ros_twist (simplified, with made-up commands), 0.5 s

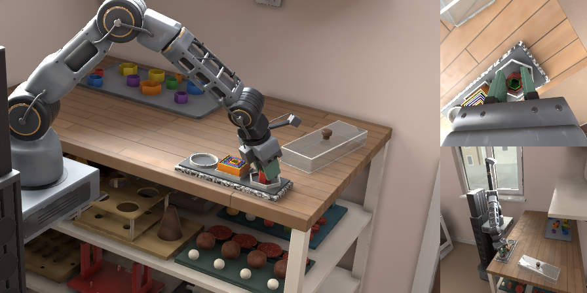R 349 -476 51, 37 -20 -91, -48 -88 0, 28. Base. Camera -1087 -1094 827, 80 42 -42, 49 -87 7

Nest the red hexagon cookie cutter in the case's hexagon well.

twist: {linear: {x: 0.000, y: 0.000, z: -0.001}, angular: {x: 0.00, y: 0.00, z: 0.00}}
gripper: {position: 0.043}
cmd_vel: {linear: {x: 0.000, y: 0.000}, angular: {z: 0.000}}
